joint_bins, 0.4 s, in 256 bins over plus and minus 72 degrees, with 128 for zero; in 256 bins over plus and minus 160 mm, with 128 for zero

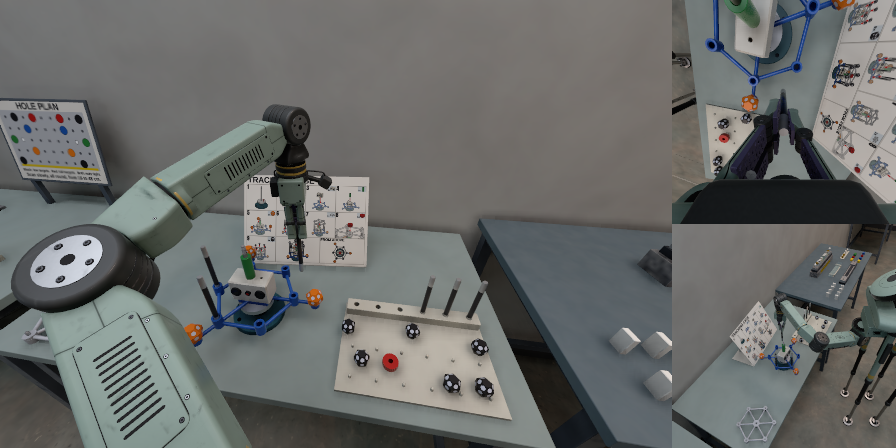R joints -40 109 76 86 72 105 50, 751 -53 232, 0 0 -100, 98 -18 0, 9. Torso joints 619. Base. Camera 242 -22 581, 81 -21 -55, -25 -97 0

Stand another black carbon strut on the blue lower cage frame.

125 128 131 106 135 131 152 0 128 128 128 128
